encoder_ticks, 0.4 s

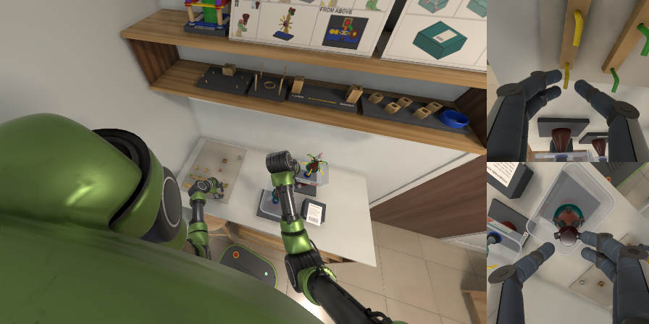R joints -40 15 103 -40 -104 -119, 483 29 323, 0 -1 -100, -80 60 0, 32, tips 0 -25 145, 12 24 147, -12 24 147. L joints 41 -16 91 45 -46 138, 378 345 67, 16 -28 -94, 95 29 8, 16, tips 0 17 145, 12 -16 147, -12 -15 147. Torso joints 786. Base. Camera 95 35 1019, 48 26 -83, 48 -88 0
1590,2221,3225,1588,864,699,32,0,-25,145,12,24,147,-12,24,147,2514,1868,3084,2559,1522,3622,16,0,17,145,12,-16,147,-12,-15,147,786,0,0,2048

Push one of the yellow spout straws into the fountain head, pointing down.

1590,2221,3225,1588,864,699,33,0,-25,145,12,24,147,-12,24,147,2505,1874,3059,2577,1524,3591,16,0,17,146,12,-16,147,-12,-16,147,786,0,0,2048
